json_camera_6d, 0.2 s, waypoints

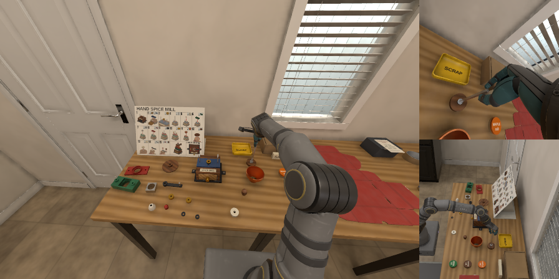R 244 20 730, 0 78 63, 52 -54 66, 9, tips 13 24 104, 13 54 106, 5 36 62. Base. Camera 631, 0 -78 -63
{"arm": {"position": [0.244, 0.020, 0.730], "rotation": [-0.854, -0.327, 0.405, 0.521, -0.540, 0.661], "gripper": 0.009, "thumb": [0.013, 0.024, 0.104], "index": [0.013, 0.054, 0.106], "middle": [0.005, 0.036, 0.062]}, "base": [0.000, 0.000, 0.000]}

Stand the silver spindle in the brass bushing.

{"arm": {"position": [0.244, 0.025, 0.734], "rotation": [-0.853, -0.328, 0.405, 0.521, -0.539, 0.661], "gripper": 0.003, "thumb": [0.013, 0.028, 0.104], "index": [0.013, 0.048, 0.106], "middle": [0.005, 0.037, 0.063]}, "base": [0.000, 0.000, 0.000]}
